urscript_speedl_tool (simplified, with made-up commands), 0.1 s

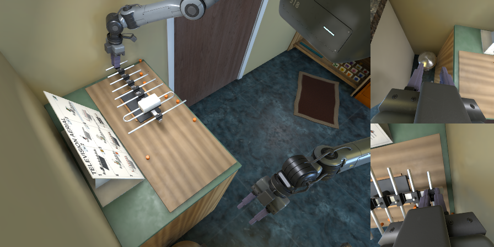R -312 839 877, -16 98 -13, -60 0 80, 15. L 224 760 162, -53 77 -36, -57 0 82, 44. Base. Camera 967, 3 84 54, 100 -4 0

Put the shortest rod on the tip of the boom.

right: speedl(in_tool([-0.001, -0.002, 0.006, 0.00, 0.00, 0.00]), a=5)
right: rq_move(255)
left: speedl(in_tool([0.000, 0.000, 0.000, 0.00, 0.00, 0.00]), a=5)
left: rq_move(137)
set_base([0.000, 0.000, 0.00])
